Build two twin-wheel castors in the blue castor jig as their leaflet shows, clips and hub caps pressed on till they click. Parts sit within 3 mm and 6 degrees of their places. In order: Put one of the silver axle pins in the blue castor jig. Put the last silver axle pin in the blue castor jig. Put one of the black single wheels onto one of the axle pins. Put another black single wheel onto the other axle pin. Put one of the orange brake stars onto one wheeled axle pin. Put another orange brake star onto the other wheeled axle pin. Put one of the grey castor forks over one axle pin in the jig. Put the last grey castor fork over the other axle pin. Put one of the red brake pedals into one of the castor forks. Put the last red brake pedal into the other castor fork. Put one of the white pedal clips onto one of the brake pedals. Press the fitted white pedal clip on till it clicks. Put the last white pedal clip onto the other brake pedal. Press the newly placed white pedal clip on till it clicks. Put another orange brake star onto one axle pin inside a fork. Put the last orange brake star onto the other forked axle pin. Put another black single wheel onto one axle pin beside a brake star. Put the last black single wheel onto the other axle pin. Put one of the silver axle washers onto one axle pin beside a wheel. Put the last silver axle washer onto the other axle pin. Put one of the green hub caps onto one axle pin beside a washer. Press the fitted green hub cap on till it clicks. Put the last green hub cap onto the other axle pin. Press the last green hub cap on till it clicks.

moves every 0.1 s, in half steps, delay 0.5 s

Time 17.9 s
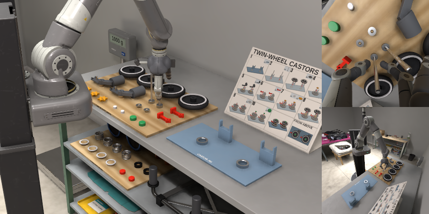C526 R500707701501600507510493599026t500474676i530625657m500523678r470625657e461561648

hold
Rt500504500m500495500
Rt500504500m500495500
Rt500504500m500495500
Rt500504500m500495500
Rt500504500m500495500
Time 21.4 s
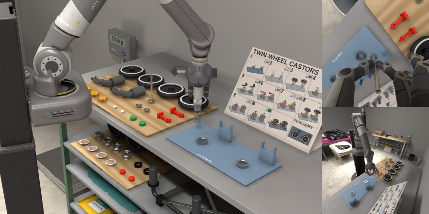C526 R536694645500600507510493599003t500484675i530595676m500510678r470595676e468557618

R557502412
R557502412
R555504413
R552508417
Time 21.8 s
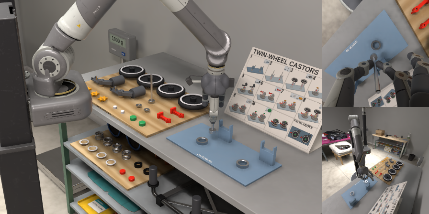C526 R550696623500600507510493599003t500484675i530595676m500510678r470595676e474561611

R544510431
R529514454
R517514476
hold
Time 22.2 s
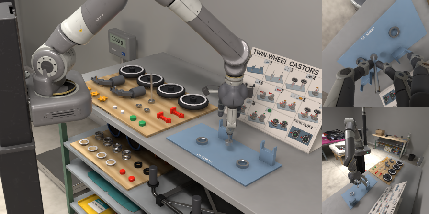C526 R561696606500600507510493599003t500484675i530595676m500510678r470595676e481568602

hold
hold
hold
R499508502
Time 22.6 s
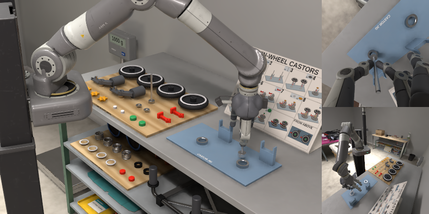C526 R570699590500600507510493599003t500484675i530595676m500510678r470595676e487576595

R501516502501500498500
R499522502
R498520499501500498500
R500518500
